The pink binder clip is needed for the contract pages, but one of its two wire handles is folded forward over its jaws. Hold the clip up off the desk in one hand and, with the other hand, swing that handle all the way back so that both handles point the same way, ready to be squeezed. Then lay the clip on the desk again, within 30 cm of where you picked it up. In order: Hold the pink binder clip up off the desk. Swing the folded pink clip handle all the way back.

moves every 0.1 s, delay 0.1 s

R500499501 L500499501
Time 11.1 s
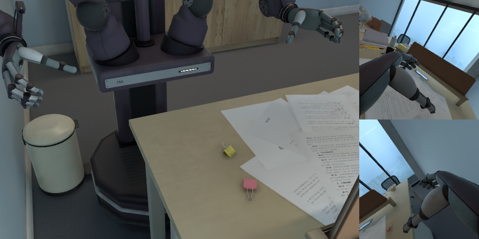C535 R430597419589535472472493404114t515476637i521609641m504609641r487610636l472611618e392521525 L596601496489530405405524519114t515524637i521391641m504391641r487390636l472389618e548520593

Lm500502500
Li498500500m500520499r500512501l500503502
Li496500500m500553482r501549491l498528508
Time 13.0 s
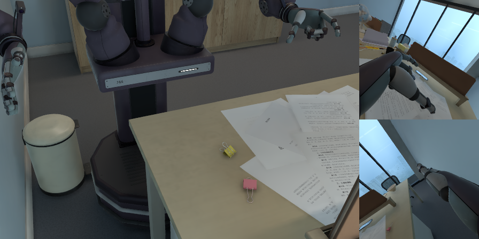C535 R431597419589535472472493404032t565615585i527657613m504667620r482659614l460629604e392521525 L596601496489530405405524519082t515525637i515391641m507465580r491468570l478468563e548520593

Rt482481518i502470522m502368472r508377490l512417505
Rt474481514i502478514m502401428r508391437l518404462
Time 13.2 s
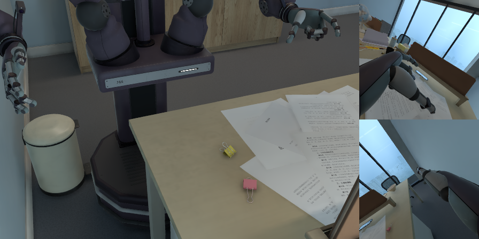C535 R431597419589535472472493404000t559608596i529641627m504599645r485612639l461611617e392521525 L596601496489530405405524519082t515525637i515391641m507465580r491468570l478468563e548520593

Rt479488507i501488506m501462431r505447423l514438437
Rt489494502i500490505l507484449
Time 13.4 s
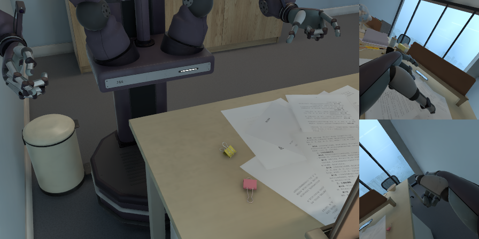C535 R431597419589535472472493404000t541595605i530626636m506530585r491528587l475533591e392521525 L596601496489530405405524519082t515525637i515391641m507465580r491468570l478468563e548520593

Rt496497500m500501492
Rt500496500m500501497l501501494 Lt500499500i500501500
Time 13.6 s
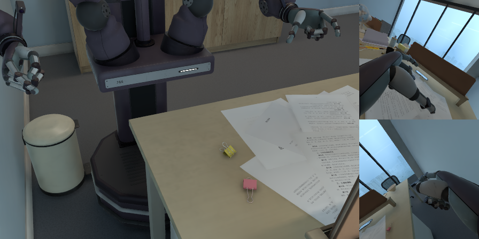C535 R431597419589535472472493404000t535592606i530621639m506531569r491529562l478530559e392521525 L596601496489530405405524519082t515525637i515391641m507465580r491468570l478468563e548520593

L498502498502502501500t500489502i500512500
Rt500498500 L496505493504504502500t500487502i500512500
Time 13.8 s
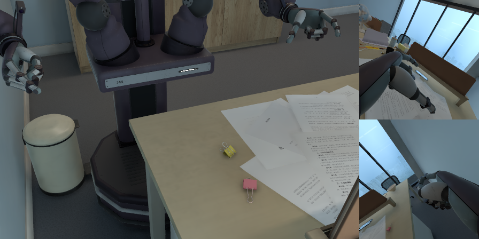C535 R431597419589535472472493404000t535590605i529618640m506531567r491529561l479530557e392521525 L596601496489530405405524519081t515525637i515391641m507465580r491468570l478468563e548520593

L492510485508508504500t500485502i500512500
L489513478512512507500i500512500
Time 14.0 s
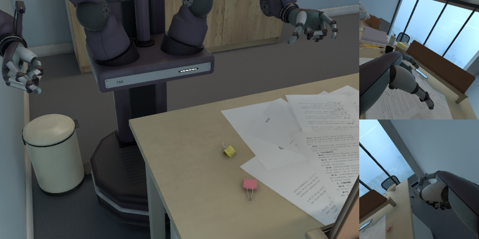C535 R430597419589535472472493404000t534589605i529618640m506532567r491529561l479530556e392521525 L595603494484534407405521524064t515513639i515403641m507465580r491468570l478468563e548520593

L485516472515514508500i500512500
L484516469517514508500i500512500
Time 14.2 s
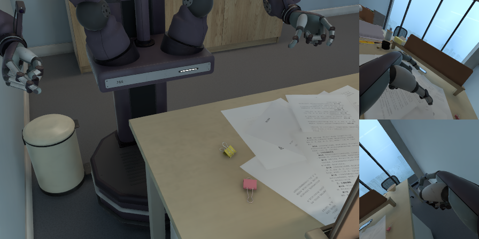C535 R431597419589535472472493404000t534589605i529618640m506532567r491529561l479530556e392521525 L593605491477538411406516531055t515507643i515409641m507465580r491468570l478468563e549520592

L481516464517513508500t500496498i500510500
L479514461517512507500t500490499i500505500
